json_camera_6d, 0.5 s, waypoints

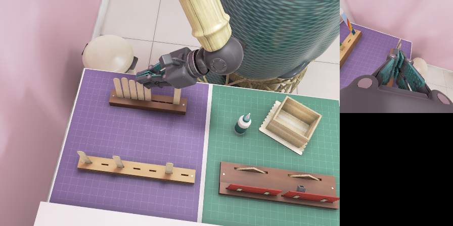R -61 -88 857, -78 17 61, 12 -91 41, 1. Camera 899, 3 -40 -91
{"arm": {"position": [-0.061, -0.088, 0.857], "rotation": [-0.620, -0.387, -0.683, 0.118, -0.906, 0.407], "gripper": 0.001}}

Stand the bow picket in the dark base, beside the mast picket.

{"arm": {"position": [-0.061, -0.085, 0.862], "rotation": [-0.620, -0.383, -0.685, 0.115, -0.907, 0.404], "gripper": 0.000}}
